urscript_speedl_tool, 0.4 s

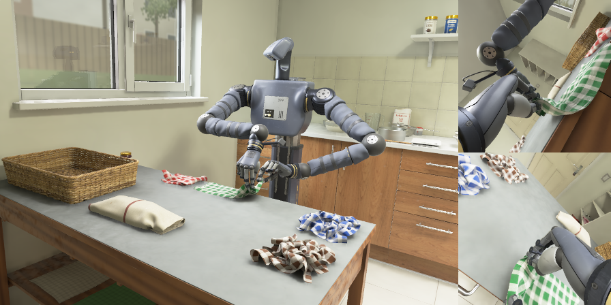R 99 398 1288, -1 100 -3, -42 -3 -91, 0, tips 16 34 123, 23 45 124, 6 44 124, -10 43 56, -22 42 51. L 148 398 1373, -63 48 -61, 60 80 1, 0, tips 14 -39 125, 25 -50 126, 7 -50 126, -10 -43 56, -22 -41 51. Base. Camera 463, 1 21 98, 100 -4 0

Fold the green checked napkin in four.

speedl(in_tool([-0.065, -0.002, -0.059, 0.01, 0.09, 0.00]), a=5) # right
rq_move(255) # right
set_thumb([0.000, 0.000, 0.000]) # right
set_index([0.000, 0.000, 0.000]) # right
set_middle([0.000, 0.000, 0.000]) # right
set_ring([0.000, 0.000, 0.000]) # right
set_little([0.000, 0.000, 0.000]) # right
speedl(in_tool([0.036, -0.073, -0.018, -0.19, -0.20, 0.46]), a=5) # left
rq_move(255) # left
set_thumb([0.000, 0.000, 0.000]) # left
set_index([0.000, 0.000, 0.000]) # left
set_middle([0.000, 0.000, 0.000]) # left
set_ring([0.000, 0.000, 0.000]) # left
set_little([0.000, 0.000, 0.000]) # left
set_base([0.000, 0.000, 0.000])
